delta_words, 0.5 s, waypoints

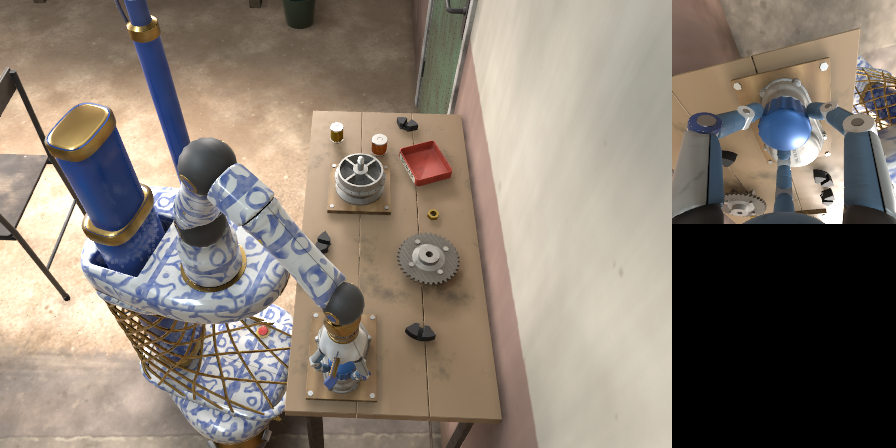R 13 1122 487, 1 100 0, -71 0 71, 56, tips 0 -35 146, 31 20 147, -31 18 147. Base. Camera 1202, 0 80 60, 100 0 0

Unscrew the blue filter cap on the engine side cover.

R right 0 cw 24 open 12t500494500i505502499m495503499 B500500500
